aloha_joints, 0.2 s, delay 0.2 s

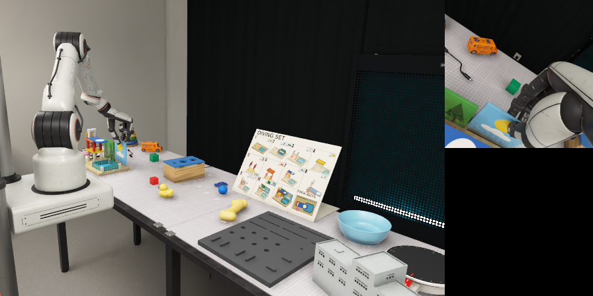R joints -56 39 87 -67 47 84, 550 543 146, 7 5 -100, 100 -2 7, 1, tips 21 54 176, 34 77 178, 8 77 178, -15 61 79, -31 59 72. Torso joints 518. Base. Camera -312 -1126 587, 67 70 -25, 73 -68 3
[-0.985, 0.684, 1.510, -1.163, 0.827, 1.473, 0.01, 0.021, 0.054, 0.176, 0.034, 0.077, 0.178, 0.008, 0.077, 0.178, -0.015, 0.061, 0.079, -0.031, 0.059, 0.072, 0.518, 0.000, 0.000, 0.000]

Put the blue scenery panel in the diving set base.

[-0.983, 0.681, 1.517, -1.165, 0.823, 1.476, 0.00, 0.023, 0.068, 0.172, 0.032, 0.069, 0.176, 0.008, 0.071, 0.175, -0.014, 0.061, 0.079, -0.030, 0.058, 0.073, 0.518, 0.000, 0.000, 0.000]
